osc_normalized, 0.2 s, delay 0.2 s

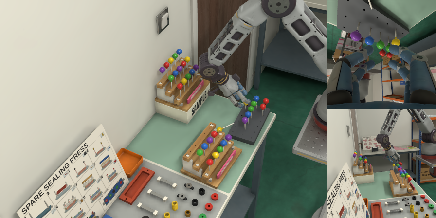R 621 66 142, -45 -37 -81, 61 -79 2, 31, tips 18 -23 147, 18 23 146, -18 23 147, -18 -23 147. Base. Camera 158 1352 1350, 41 -61 -68, -86 -51 -7

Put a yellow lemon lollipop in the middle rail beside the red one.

[-0.004, -0.089, -0.080, 0.003, -0.010, -0.059, 0.51, 0.000, 0.000, 0.000, 0.000, 0.000, 0.000, 0.000, 0.000, 0.000, 0.000, 0.000, 0.000, 0.000, 0.000, 0.000]
